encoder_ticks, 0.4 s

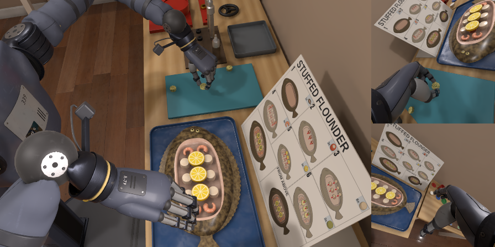R joints 105 66 -70 123 -97 95 -124, 458 -259 310, 0 0 -100, 100 0 0, 96, tips 15 -12 123, 21 106 124, 4 106 125, -13 107 122, -28 104 102. L joints 101 66 -113 106 91 -40 0, 539 267 79, 0 0 -100, -78 63 0, 8, tips 15 -30 124, 15 -61 125, 7 -44 66, -9 -41 58, -21 -40 53. Torso joints 642. Base. Camera 565 -485 824, -9 62 -78, 99 0 -11
3246,2794,1256,3448,943,3131,632,96,15,-12,123,21,106,124,4,106,125,-13,107,122,-28,104,102,3201,2797,764,3253,3084,1594,2051,8,15,-30,124,15,-61,125,7,-44,66,-9,-41,58,-21,-40,53,642,0,0,2048

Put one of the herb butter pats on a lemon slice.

3244,2796,1255,3450,941,3128,632,96,15,-12,123,21,106,124,4,106,125,-13,107,122,-28,104,102,3207,2669,790,3322,2926,1561,2339,0,16,-41,121,17,-50,121,7,-45,63,-10,-42,57,-21,-40,52,644,0,0,2048
